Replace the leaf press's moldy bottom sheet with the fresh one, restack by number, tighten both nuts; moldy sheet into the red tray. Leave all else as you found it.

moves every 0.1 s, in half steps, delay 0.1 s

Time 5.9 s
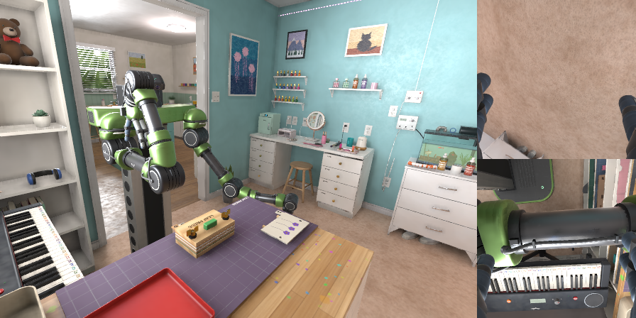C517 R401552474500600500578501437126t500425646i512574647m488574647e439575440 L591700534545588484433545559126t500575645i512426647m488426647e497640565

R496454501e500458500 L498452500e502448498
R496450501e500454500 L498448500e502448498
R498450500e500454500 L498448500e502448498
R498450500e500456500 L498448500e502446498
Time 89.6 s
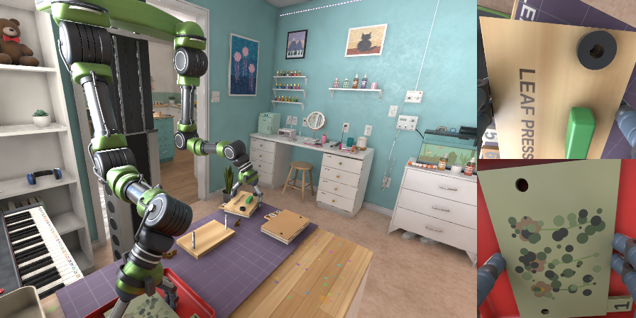C517 R456620345500600500565500576105t500439646i512561647m488561647e407560420 L514619480498600497591501459104t500561646i512440647m488440647e434566546

Rt500497500i500504500m500503500
Rt500496500i500504500m500504500
Rt500492500i500508500m500508500
Rt500494500i500508500m500508500
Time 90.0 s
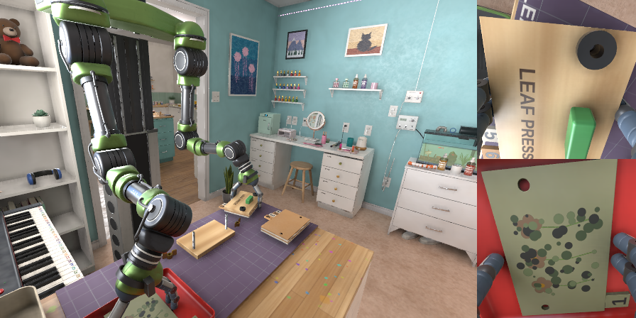C517 R456620345500600500565500576114t500434645i512566646m488566647e407560420 L514619480498600497591501459104t500561646i512440647m488440647e434566546

hold
Ri500503500
hold
Rt500502501i500499501m500499501
Rt500506502i500494502m500495502
Rt500511503i500490503m500491503
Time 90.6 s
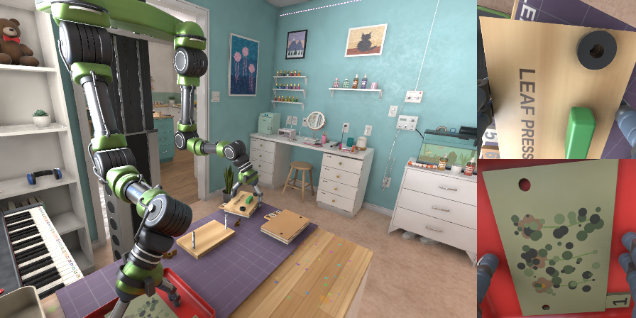C517 R456620345500600500565500576126t500430646i512573647m488573647e407560420 L514619480498600497591501459104t500561646i512440647m488440647e434566546

Rt500516503i500486503m500487503
Ri500489503
Rt500505501i500494501m500493501
R498496500t500501499i500497500m500497500
